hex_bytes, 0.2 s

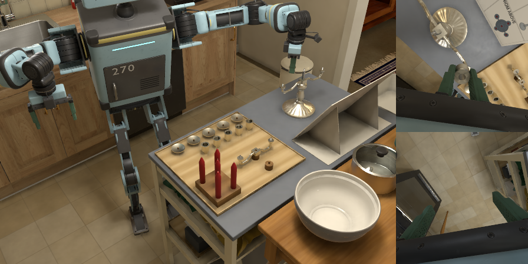R -514 787 1058, 0 100 0, 93 0 37, 110. L 361 830 1427, 0 100 -1, -25 -1 -97, 25. Base. Camera 1077, -2 63 78, 100 4 0

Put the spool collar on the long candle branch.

8008008008008008000009256607A580E7EB7D5FEF800800800
